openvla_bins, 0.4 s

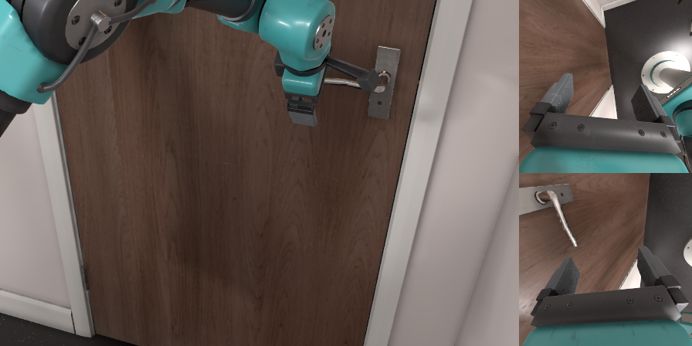R 85 -133 1048, 17 37 91, -26 91 -32, 94. L -249 -269 1001, 42 71 57, -57 69 -44, 94. Camera 1581, 4 -81 -59

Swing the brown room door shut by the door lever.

129 128 129 128 128 128 254 128 128 128 128 128 128 255
